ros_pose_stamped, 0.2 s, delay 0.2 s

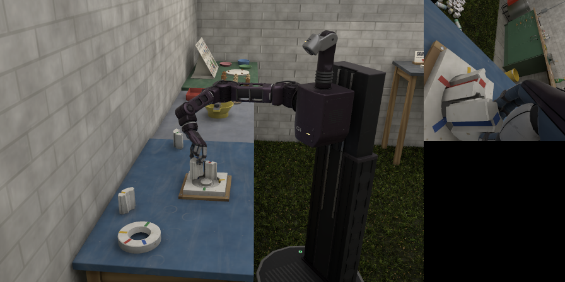R 540 -130 109, 35 18 -92, -49 87 -2, 22, tips 13 26 105, 19 60 106, 4 61 105, -8 34 55, -18 33 50. Base. Camera 1091 1232 807, -38 -84 -39, -91 41 0
pose: {position: {x: 0.5404, y: -0.1302, z: 0.1088}, orientation: {x: -0.252, y: 0.947, z: 0.041, w: 0.194}}
gripper: {position: 0.0220}
thumb: {thumb_x: 0.0128, thumb_y: 0.0258, thumb_z: 0.1052}
index: {index_x: 0.0192, index_y: 0.0600, index_z: 0.1056}
middle: {middle_x: 0.0035, middle_y: 0.0609, middle_z: 0.1048}
ring: {ring_x: -0.0079, ring_y: 0.0341, ring_z: 0.0554}
little: {little_x: -0.0176, little_y: 0.0325, little_z: 0.0504}
base: {forward: 0.0000, left: 0.0000, turn_left: 0.000}

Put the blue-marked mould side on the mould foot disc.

pose: {position: {x: 0.5391, y: -0.1292, z: 0.1051}, orientation: {x: -0.252, y: 0.947, z: 0.041, w: 0.194}}
gripper: {position: 0.0073}
thumb: {thumb_x: 0.0128, thumb_y: 0.0432, thumb_z: 0.0998}
index: {index_x: 0.0187, index_y: 0.0511, index_z: 0.1035}
middle: {middle_x: 0.0027, middle_y: 0.0529, middle_z: 0.1019}
ring: {ring_x: -0.0080, ring_y: 0.0342, ring_z: 0.0548}
little: {little_x: -0.0174, little_y: 0.0325, little_z: 0.0505}
